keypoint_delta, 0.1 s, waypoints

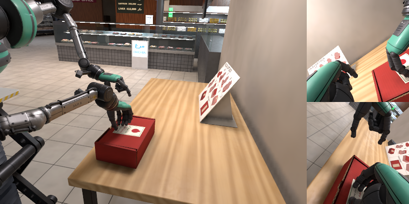R -129 392 674, 7 100 7, 31 -9 95, 19, tips 16 29 125, 21 63 126, 4 63 126, -13 64 122, -27 66 109. L -138 326 816, 43 90 -11, -88 44 15, 49, tips 15 -3 125, 15 -90 125, 6 -43 74, -10 -40 66, -21 -40 59. Base. Camera 487, 2 39 92, 100 -4 0

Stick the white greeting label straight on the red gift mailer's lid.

R500501500504499512497500490t499507500i500495500m500496500r500496500l500493500 L500500500504498499496502501t500500500i500500500m500500500r500500500l501500499 B500499500
